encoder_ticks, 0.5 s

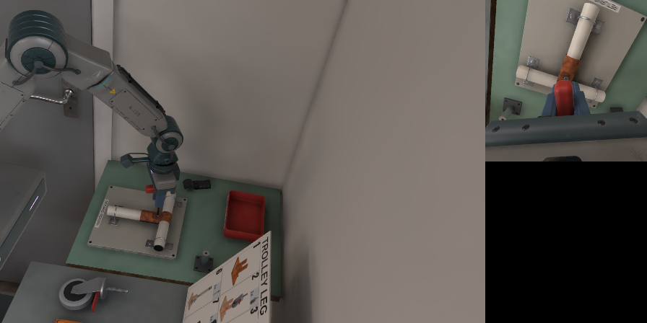R joints -13 28 12 112 -8 41 2, 487 176 103, -1 0 -100, -45 89 1, 17. Torso joints 498. Base. Camera 622 -705 1041, 5 76 -65, 98 10 19
1901,2362,2180,3328,1961,2513,2076,17,498,0,0,2048

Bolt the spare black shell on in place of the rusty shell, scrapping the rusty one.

2052,2392,2363,3322,1831,2536,1442,0,498,0,0,2048
